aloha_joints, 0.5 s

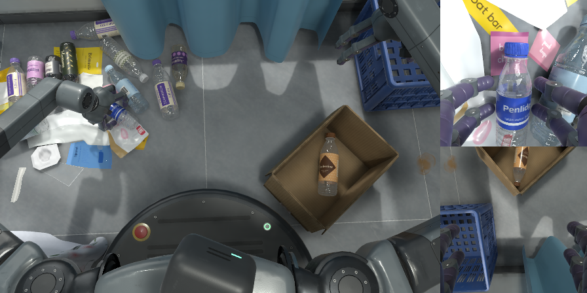R joints 87 76 -78 105 91 -98 -61, 603 -452 416, 0 0 -100, 0 100 0, 151, tips 22 -87 176, 22 87 176, -22 87 176, -22 -87 176. L joints 61 59 -96 79 -96 44 -14, 616 311 31, 20 -13 -97, 80 -56 24, 57, tips 22 38 176, 22 -38 176, -22 -38 176, -22 38 176. Torso joints 11. Camera 147 -39 1291, 25 -1 -97, -4 -100 0
[1.069, 1.033, -1.675, 1.373, -1.676, 0.763, -0.248, 0.37, 0.022, 0.038, 0.176, 0.022, -0.038, 0.176, -0.022, -0.038, 0.176, -0.022, 0.038, 0.176, 1.510, 1.321, -1.367, 1.827, 1.593, -1.715, -1.065, 1.00, 0.022, -0.087, 0.176, 0.022, 0.087, 0.176, -0.022, 0.087, 0.176, -0.022, -0.087, 0.176, 0.011]

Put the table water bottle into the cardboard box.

[1.069, 1.033, -1.675, 1.373, -1.677, 0.763, -0.247, 0.28, 0.022, 0.030, 0.176, 0.022, -0.030, 0.176, -0.022, -0.029, 0.176, -0.022, 0.030, 0.176, 1.510, 1.321, -1.367, 1.827, 1.593, -1.715, -1.065, 1.00, 0.022, -0.087, 0.176, 0.022, 0.087, 0.176, -0.022, 0.087, 0.176, -0.022, -0.087, 0.176, 0.011]
